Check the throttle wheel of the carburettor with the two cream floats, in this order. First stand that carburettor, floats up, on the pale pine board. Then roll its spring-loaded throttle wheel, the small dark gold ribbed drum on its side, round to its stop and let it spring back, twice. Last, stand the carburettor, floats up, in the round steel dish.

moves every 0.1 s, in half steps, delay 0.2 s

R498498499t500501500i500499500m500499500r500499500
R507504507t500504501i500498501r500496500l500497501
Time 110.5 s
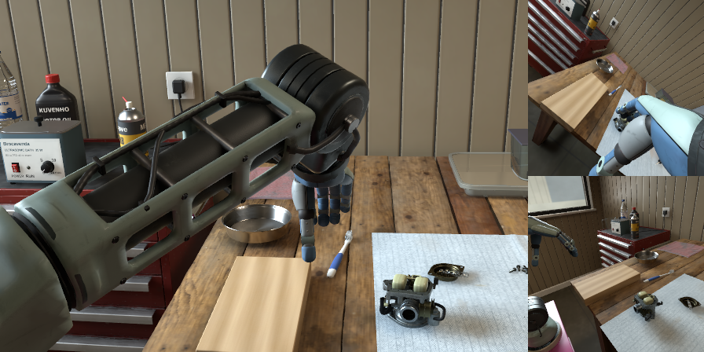C519 R511577424499600500516500599081t513490603i518589604m503590605r489590602l476588586e433565335

R521512523t500520504i500489503m500492501
R538520538t500502501i500498501m500497500
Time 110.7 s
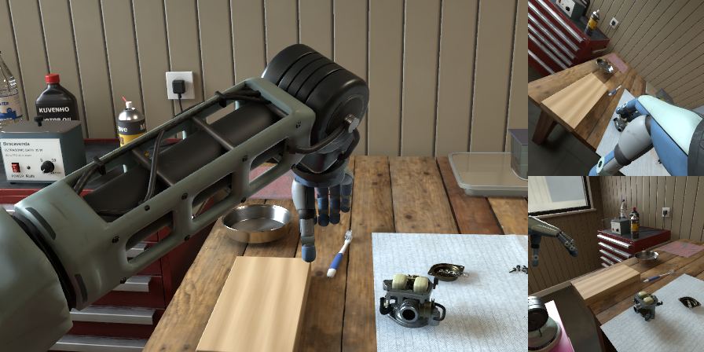C519 R511577424499600500516500599081t513491603i518588605m503589605r489589602l476588586e434565335

R551528551l500499501
R560534559501502498500t500492498
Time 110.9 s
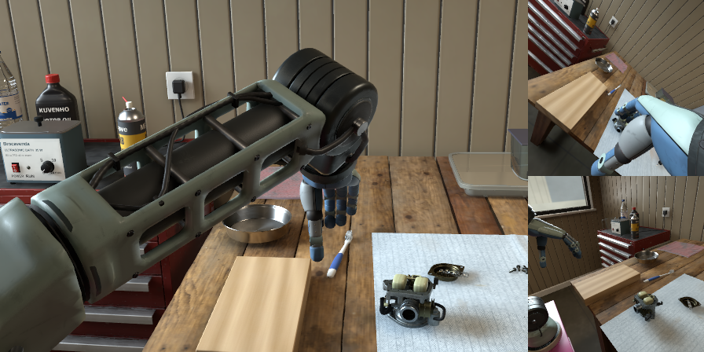C519 R514579427499600500516500599071t513500606i518582606m503585606r490586602l476585587e435564337

R563534561
R564536564l500501500
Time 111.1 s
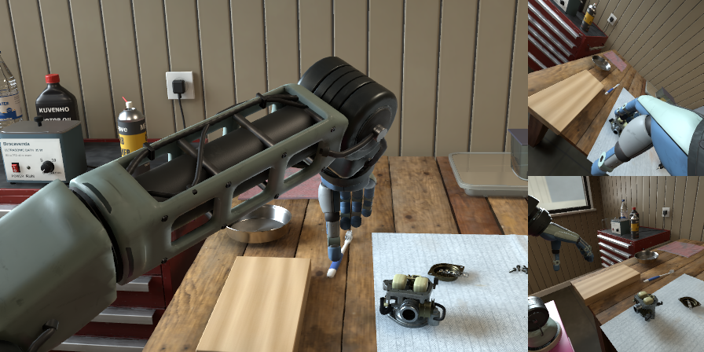C519 R522584435499600500517500599078t513494605i518585606m503586605r490586602l476585587e442560345

R563536561
R562538560498502499500
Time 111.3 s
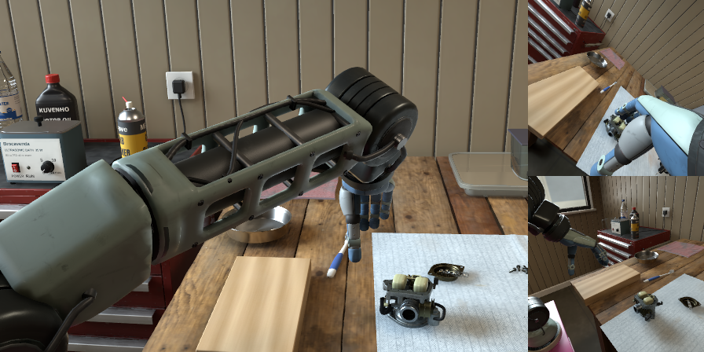C519 R528587441499600500517500599080t513493604i518586605m503586605r490586602l476584588e444558349

R560538562
R558538558
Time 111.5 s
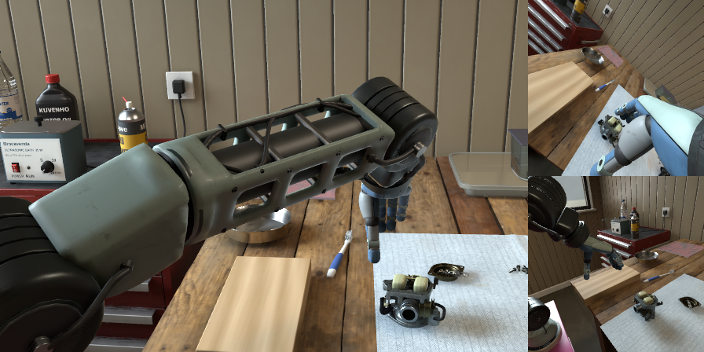C519 R535591448499600500517500599080t512493604i518586605m503586605r489586602l476585588e450556356

R552536552e539492565
R548534547e543498548
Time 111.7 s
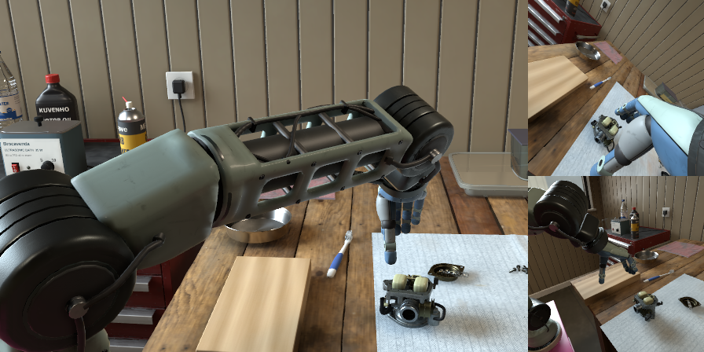C519 R541596455499600499518501598080t512493604i518586605m503586605r489586602l476585588e454553366

R547536546501502498500
R544538542
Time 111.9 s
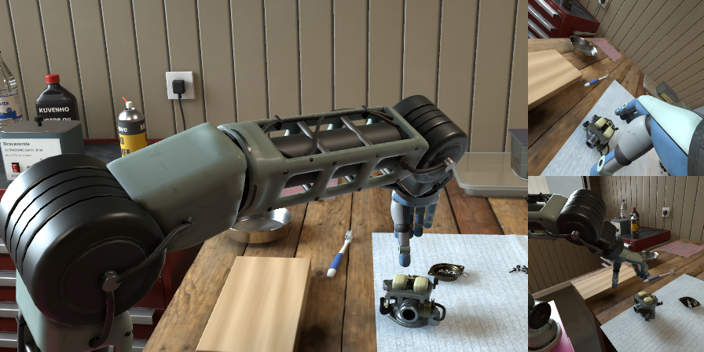C519 R547600461499600500518501598080t512493604i518586605m503586605r489586602l476584588e459553373

R534532536
R525522525
